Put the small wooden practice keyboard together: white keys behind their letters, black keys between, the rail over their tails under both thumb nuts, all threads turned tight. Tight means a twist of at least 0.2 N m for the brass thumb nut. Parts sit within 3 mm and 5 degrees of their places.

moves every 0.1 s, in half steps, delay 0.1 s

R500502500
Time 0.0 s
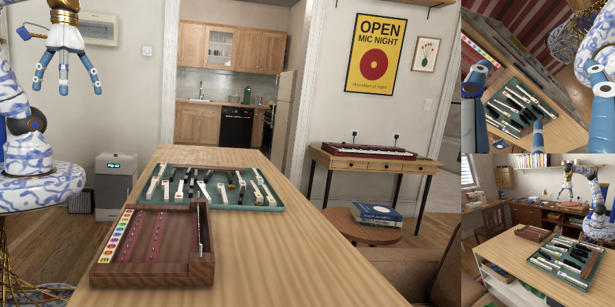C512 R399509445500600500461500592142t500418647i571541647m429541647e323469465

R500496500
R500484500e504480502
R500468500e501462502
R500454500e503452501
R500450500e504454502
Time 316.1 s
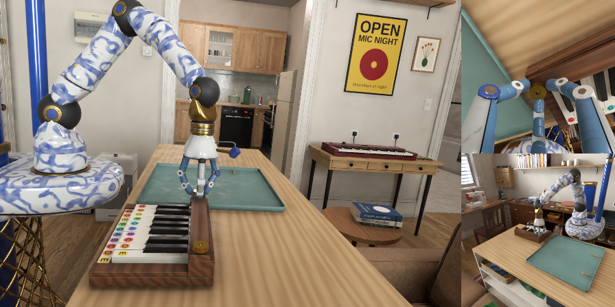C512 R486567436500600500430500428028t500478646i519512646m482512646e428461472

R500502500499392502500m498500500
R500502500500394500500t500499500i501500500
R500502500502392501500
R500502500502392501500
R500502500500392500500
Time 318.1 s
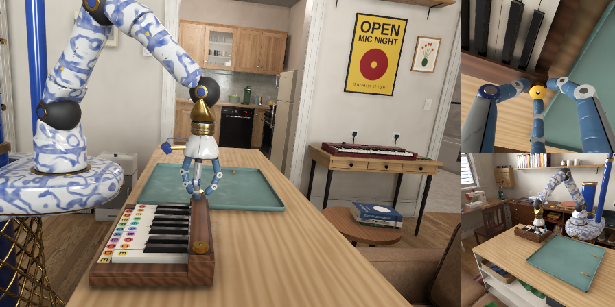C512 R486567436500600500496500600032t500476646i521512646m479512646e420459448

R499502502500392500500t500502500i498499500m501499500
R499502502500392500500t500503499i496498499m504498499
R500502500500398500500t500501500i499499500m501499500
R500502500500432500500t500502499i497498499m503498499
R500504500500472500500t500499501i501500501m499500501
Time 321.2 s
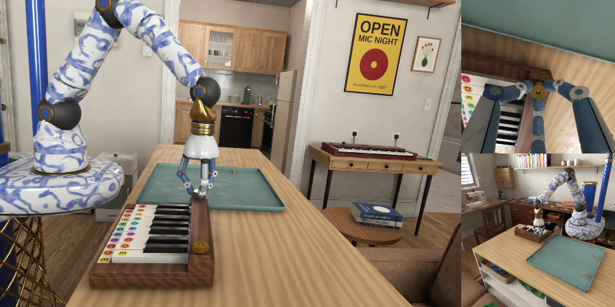C512 R486567436499600500596501471020t500482646i516509647m485509646e424459459

R500500500500608500500
R500500500500608500500
R500498500498608499500
R498500499498606499500
R498500499500606500500
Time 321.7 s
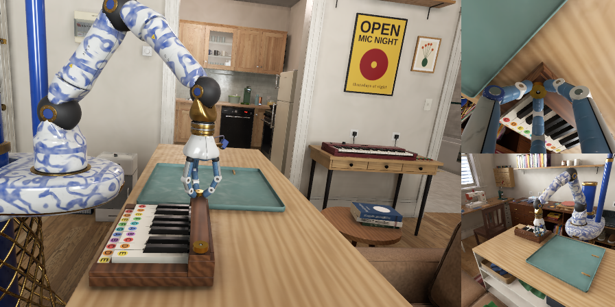C512 R486567436499600500539500408020t500482646i516509647m484509646e425459465

R501498498500606500500
R501498498498606499500
R498500499498606499500
R498500499500608500500
R498500499500608500500
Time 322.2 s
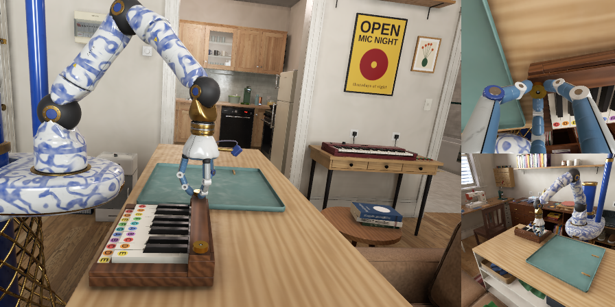C512 R486567436500600500438500422020t500481646i516509646m484509646e428461471

R500498497498606499500
R498500499498606499500
R498500499500602500500t500510496i488493494m512493494
R498498499500568500500t500504499i496497498m505497498
R498500499500526500500t500499500i501500500m500501500
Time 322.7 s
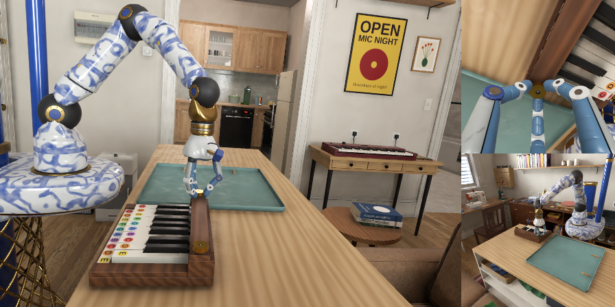C512 R486567436500600500400500507021t500481646i515509646m484509646e431463478

R498502499500494500500i501501500m499501500
R498502499500474500500t500499499i502501499m499501499
R500502500500442500500t500498499m499501499
R500502500500412500500t500497500i503501500m498501500
R500502500500396500500m498501500
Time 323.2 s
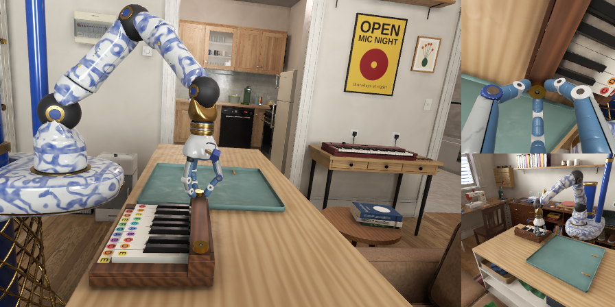C512 R486567436500600500400500498026t500479646i517510646m482510646e430463478

R500502500500392500500t500499500i503502500m498501500
R500502500500392500500m499501500
R500502500499392502500i501501500m499501500
R500502500499392502500
R502502501502392501500t500499500
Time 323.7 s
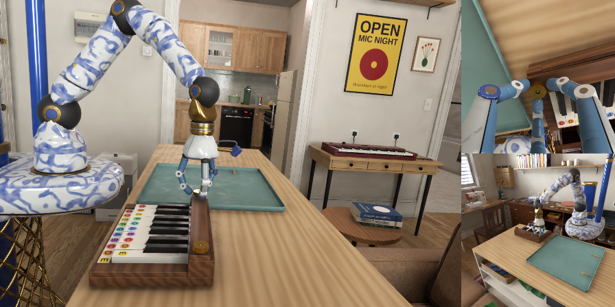C512 R486567436500600500445500417031t500477646i521512646m480511646e427460471

R500502500502392501500
R500502500500392500500
R500502500500394500500
R500502500502394501500
R500502500502392501500
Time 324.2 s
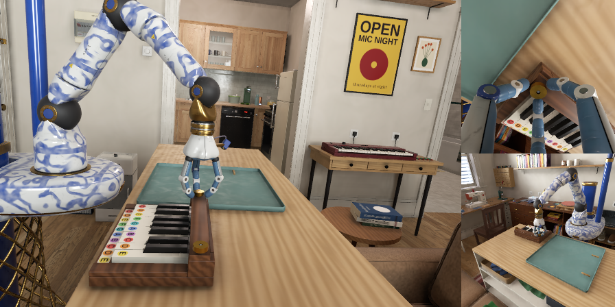C512 R486567436500600500531500405032t500476646i521512646m479512646e425459464

R500502500500392500500
R500502500500392500500
R500502500499394502500
R500502500499394502500
R499502502500392500500
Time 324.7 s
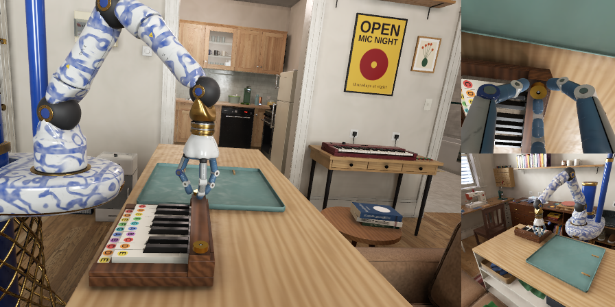C512 R486567436500600500598500482032t500476646i521512646m479512646e423459459

R500502500502392501500
R500502500502394501500
R502504501500392500500
R500502500500392500500
R500502500500392500500
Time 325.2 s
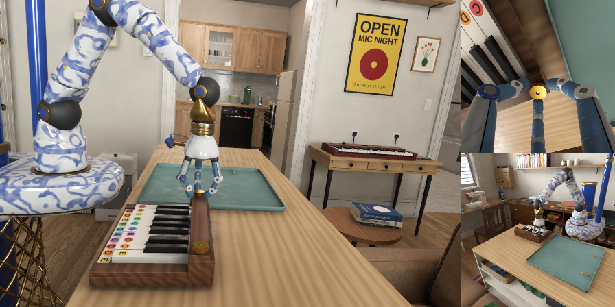C512 R486567436500600500569500572032t500476646i521512646m479512646e421459453

R500502500500392500500
R499502502499392502500
R500502500499392502500
R500502500500392500500
R500504500500394500500t500501500i499499500m502500500
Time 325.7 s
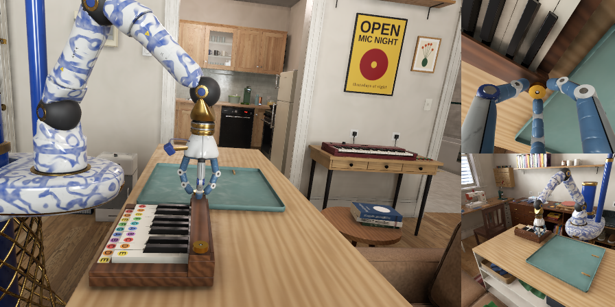C512 R486567436500600500477500597032t500476646i521512646m479512646e420459447

R500504500500392500500t500502499i497498499m503498499
R500502500500396500500t500501500i499500500m501500500
R500502500500430500500t500502500i497499499m503498499
R500502500500472500500t500505498i493496497m507496497
Rt500499500i499500500m501500500
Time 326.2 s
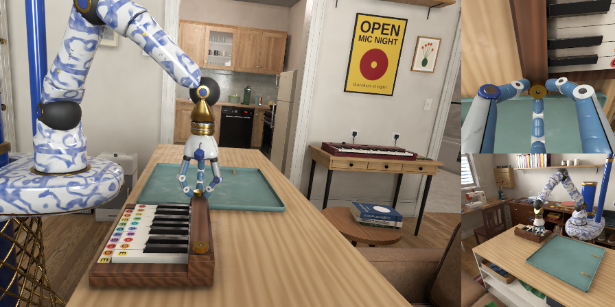C512 R486567436500600500410500544028t500477646i519511646m481511646e418460441

Rt500499501i502501501m498501501
Ri501501501m498501501
Rt500504499i494497498m505497498
R498500499500502500500t500510496i488493494m512493494
R498500499500504500500t500511495i486491493m514492493
R500500500500508500500t500506497i492495496m509495496
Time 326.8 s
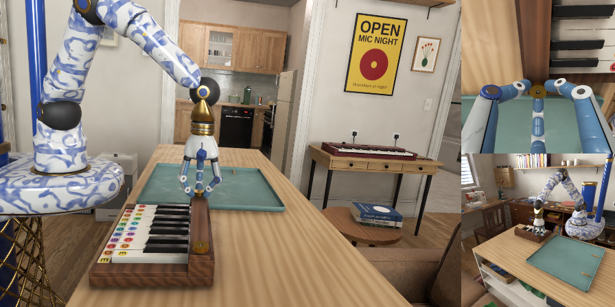C512 R486567436500600500410500543022t500480646i516510645m484509645e418460441

R500500500500520500500t500505498
R498500499501534498500
R498500499501562498500
R498500499500590500500
R500500500500604500500t500506497i491497496
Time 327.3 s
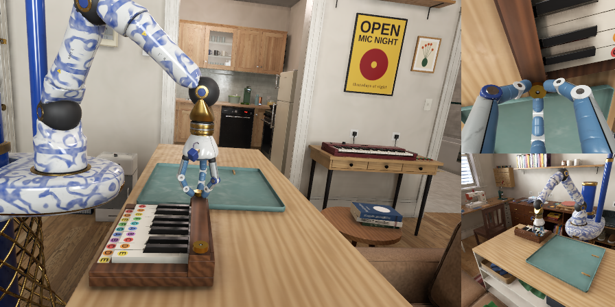C512 R486567436501600501420500559022t500480646i516509645m485509645e418460443

R500500500500606500500t500508497i489496495m510493495
R500500500500606500500t500509496i487496494m512492493
R500500500500608500500m513491493
R498500499500608500500i487496494
R498500499500606500500
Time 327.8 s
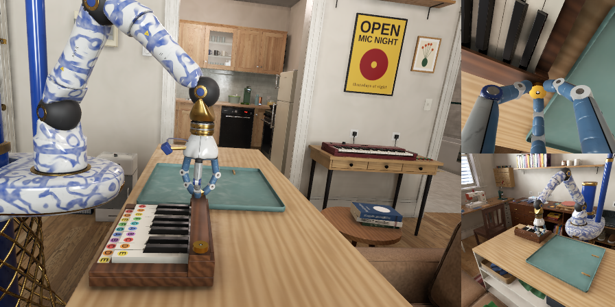C512 R486567436500600500511500599021t500481645i516508645m485510645e420459449

R498500499500606500500
R500500500500606500500m513490492
R500500500500608500500
R498500499500606500500
R498500499500606500500
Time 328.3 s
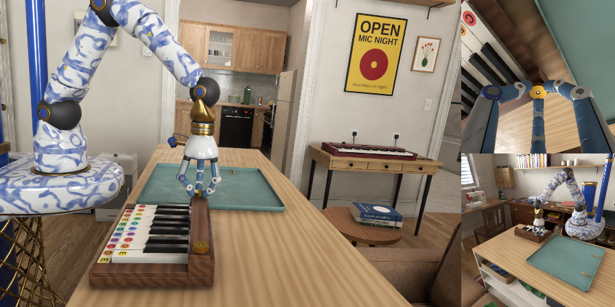C512 R486567436500600500589500547021t500481645i516509645m485510645e422458455

R498500499500606500500
R498500499498608499500t500507497i486496494
R498500499498608499500
R498500499501606498500
R498500499501606498500
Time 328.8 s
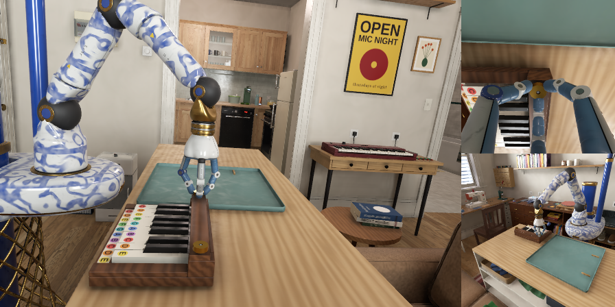C512 R486567436500600499588500453021t500481645i516509645m485510645e424459461

R498500499500608500500
R497500497500608500500
R497500497500606500500
R497500500500606500500i486497494
R497500500498608499500
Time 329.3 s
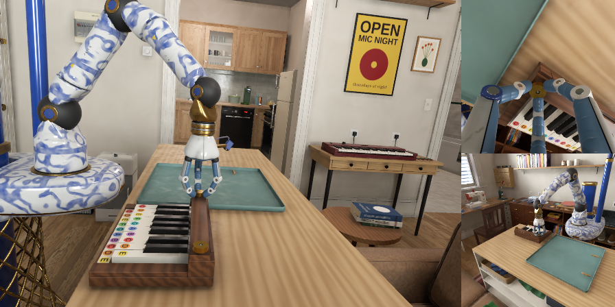C512 R486567436500600501510501401021t500481645i516508646m485509645e426460466

R497500500498608499500
R498500499500606500500
R498500499500606500500i485498493
R497500500500606500500
R497500500500606500500
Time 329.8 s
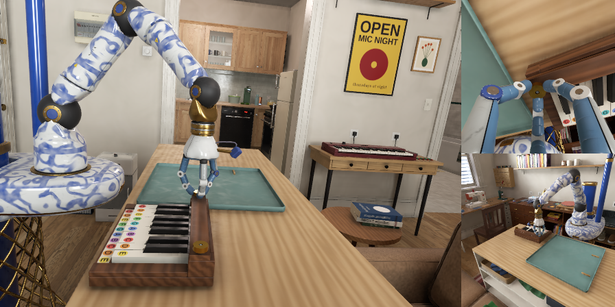C512 R486567436500600501423500436021t500480645i515508645m484508645e429461472

R498500499500608500500
R498500499500602500500t500507497i490498495m511493494
R500500500500568500500t500503499i496499499m504497498
Rt500499500i501500500m501500500
R500500500499494502500t500498500i501500500m500501500
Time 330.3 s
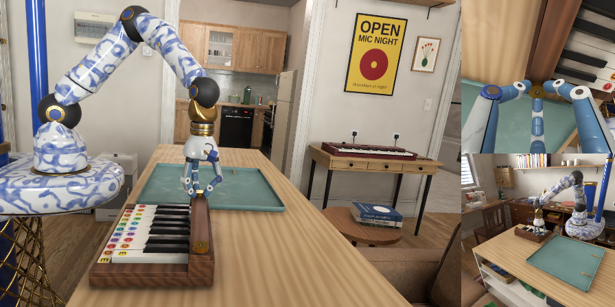C512 R486567436500600501401500517021t500480645i515509645m483509646e431464479

R500502500499474502500t500498500i502501500m499500500
R500502500500442500500m500500499
R498502499500408500500
R498502499500392500500t500501500
R500502500500388500500
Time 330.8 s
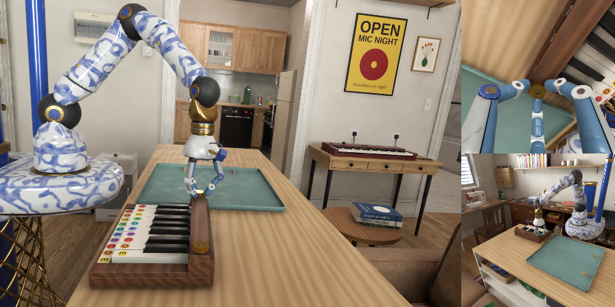C512 R486567436500600500402500479026t500478646i517510646m481509646e430463476

R502502501500388500500m500501500
R500502500500386500500
R500502500502386501500
R500502500502388501500
R500502500500388500500m499500500
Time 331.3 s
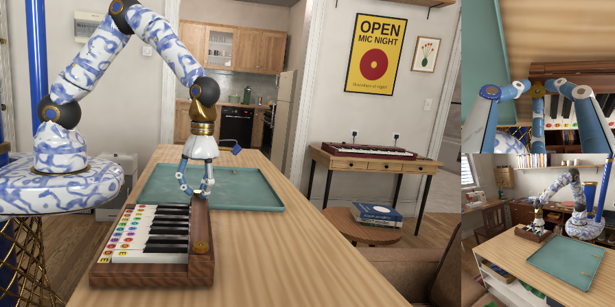C512 R486567436500600500467500405026t500479646i518510646m482510645e427460469

R497502500500388500500
R500502500500388500500i501501500
R500502500500388500500t500499500
R500502500499390502500
R500502500499390502500
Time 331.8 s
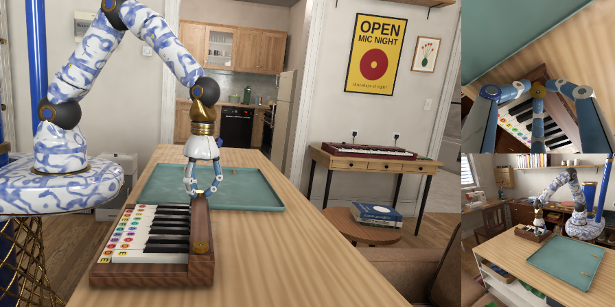C512 R486567436500600500564500423027t500478646i518511646m481510645e425459463

R502502501502386501500i501500500
R500502500502386501500t500500501i501500501m500501501
R500502500500390500500t500502500i497498499m502499500
R500502500500396500500t500505498i492495497m507497498
R500502500500430500500t500499500i501500500m499501500
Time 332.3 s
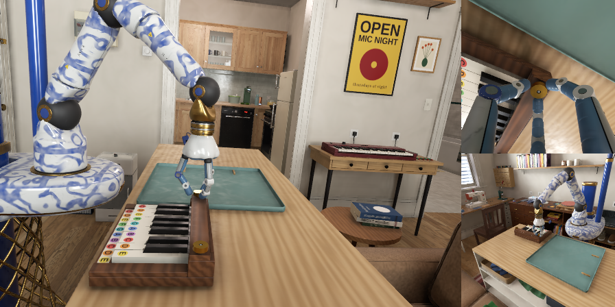C512 R486567436500600500599500514028t500478646i519511646m481511646e423458457

Rt500498501i502501501m498501501
R498502499500496500500i503501501m497502501
hold
Rt500502500i499499500m501499500
R500502503t500505500i496497500m504498500
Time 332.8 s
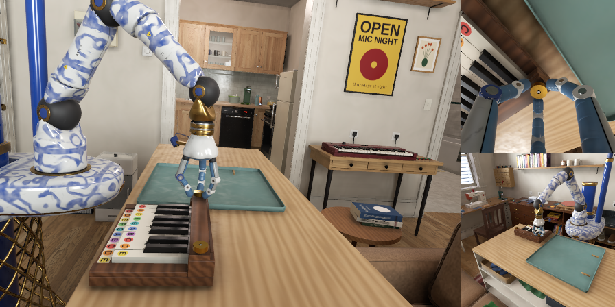C512 R486567436500600500590500544029t500478647i519512647m480511646e422458455

Rt500505500
R500504500500504503500t500505500i496497500m504498500
R500504500500508503500t500504498i495497498m504498498
R500504500500520500500t500512494i484491491m515491492
R500502500500534500500t500520489i474486483m524485484
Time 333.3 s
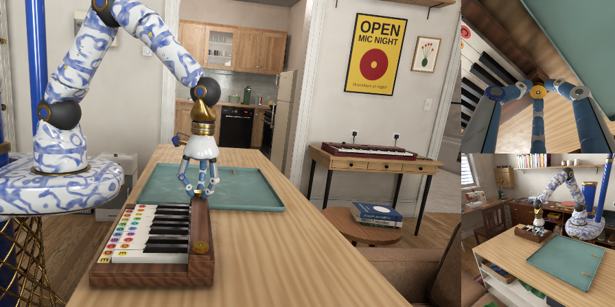C512 R486567436499600500592501540022t500482647i517509647m483510647e422459455

R500502500500556500500t500523487i471484480m527483481
R500502500500576500500
R500500500501588498500
R500500500501590498500t500521488i472487481
R498500499498590499500
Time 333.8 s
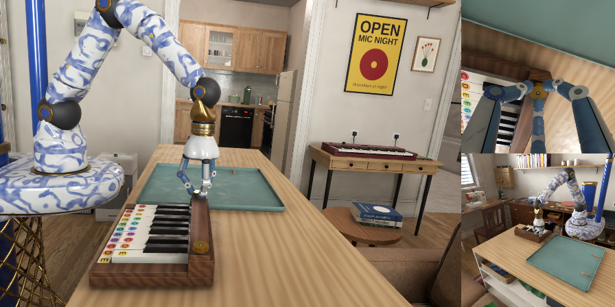C512 R486567436500600501598501479019t500483646i516507646m484510646e423459458

R498500499500590500500
R498500499500592500500
R498500499500588500500
R498500499500556500500
R498500499500522500500
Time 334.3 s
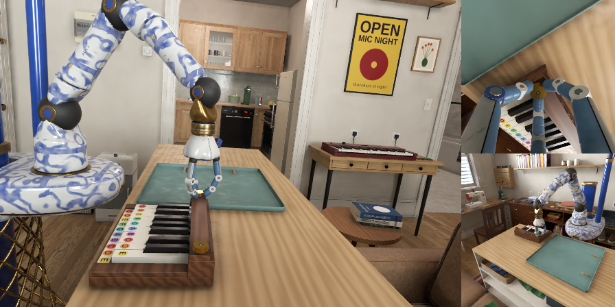C512 R486567436500600501553501416019t500483646i516508646m484510646e425459463

hold
hold
R498500499498512499500i471488481m526482481
R498500499498526499500
R498500499500532500500
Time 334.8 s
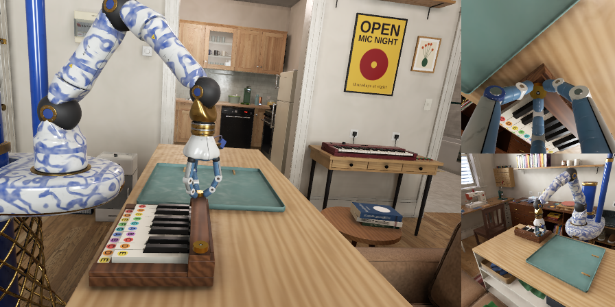C512 R486567436500600500544500410019t500483646i516508646m484509646e425459464

R498500499500532500500
R498500499499532502500
R496500499500532500500
R496500499500532500500
R496500499500532500500
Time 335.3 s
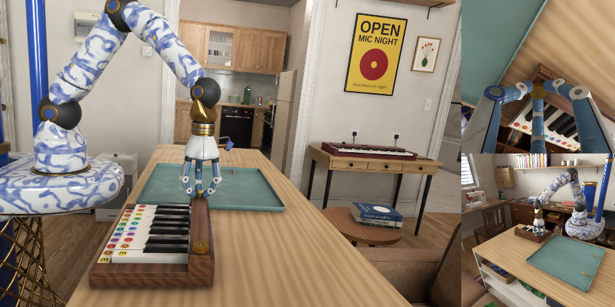C512 R486567436500600500515500401019t500483646i515509646m484509646e426460466

R497500500500532500500
R497500500500532500500
R496500499500532500500
R496500499500532500500
R496500499500532500500
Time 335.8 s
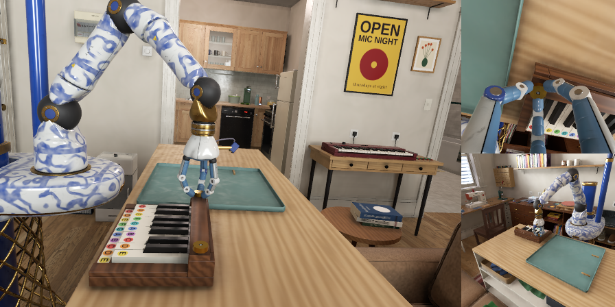C512 R486567436500600500486500401019t500483646i515509646m484509646e427460468

R497500500500532500500
R497500500500532500500
R497500500500532500500
R497500500499532502500
R497500500500532500500
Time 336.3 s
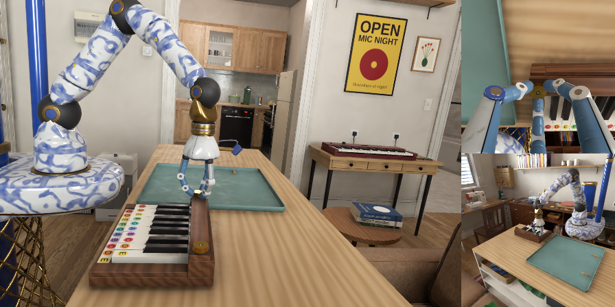C512 R486567436500600500457500410019t500483646i515509646m484509646e427460470

R497500500500532500500
R496498499500532500500
R497498500500532500500
R497500500500532500500
R497500500500534500500
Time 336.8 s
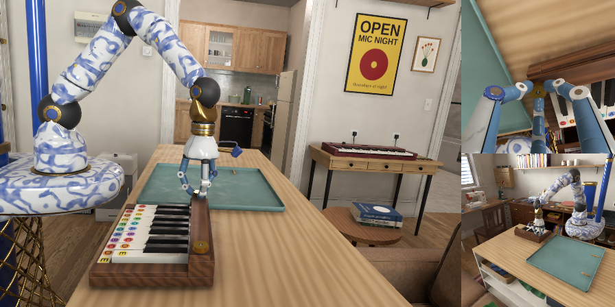C512 R486567436500600500433500426019t500483646i515509646m485510646e428461472

R497498500500534500500
R498500499500532500500m523481482
R500500500500532500500
R500498500500532500500m522480482
R498500499500532500500
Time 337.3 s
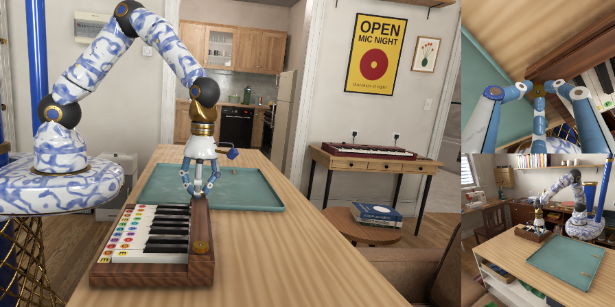C512 R486567436500600500414500449019t500482646i515510646m487510646e429462474

R498500499500526500500
R498498499500516500500
R500500500500512500500m521479482
R500500500500512500500
R500498500500512500500
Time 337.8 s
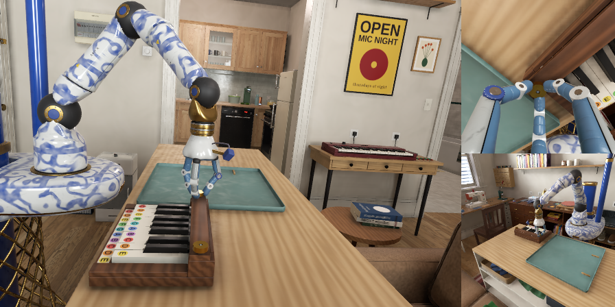C512 R486567436500600500406500465019t500482646i515509646m487510645e429462475

R500500497500512500500m520478482
R500500497500512500500
R498498499500512500500
R500502500500500500500i472487481m520477482
hold
